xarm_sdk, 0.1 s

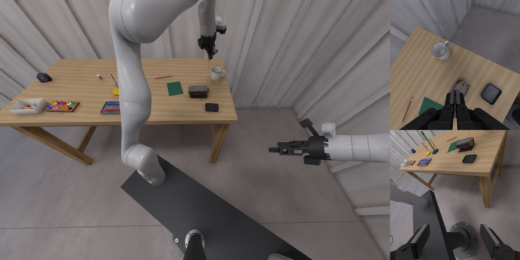R 377 -97 1044, -1 72 -70, 80 -41 -43, 85. L 696 387 1139, 39 4 -92, -41 -89 -21, 1. Camera 4 39 1496, 48 31 -82, 55 -84 0
right.set_servo_cartesian([377.2, -97.3, 1043.6, -148.2, -34.9, 43.2])
right.set_gripper_position(849)
left.set_servo_cartesian([696.4, 387.2, 1138.8, -167.1, -19.5, -29.1])
left.set_gripper_position(8)

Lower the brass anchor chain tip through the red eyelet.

left.set_servo_cartesian([697.7, 386.9, 1131.8, -167.2, -19.4, -29.1])
left.set_gripper_position(0)
